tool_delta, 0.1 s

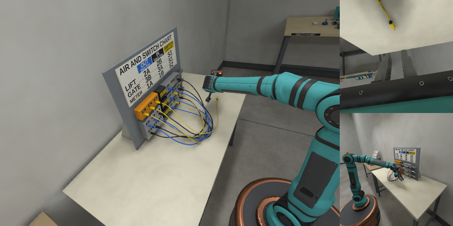R 230 637 928, 30 66 69, -92 0 40, 22. Camera 756, -9 65 75, 99 13 0

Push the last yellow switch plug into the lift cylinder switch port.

R502500505499500499499
